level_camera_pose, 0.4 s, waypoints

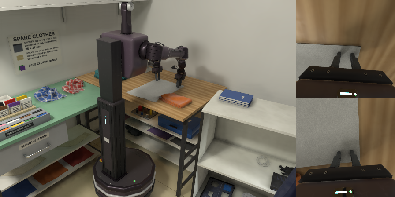R 290 844 2036, -5 99 11, 63 -5 77, 30. L 110 844 2183, 11 99 -3, 63 -4 77, 30. Base. Camera 1661, 1 43 90, 100 -2 0
R573711759495599511563495577030 L527711796511599497563496577030 B500500500

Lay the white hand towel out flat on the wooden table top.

L528711796511599497564495577030
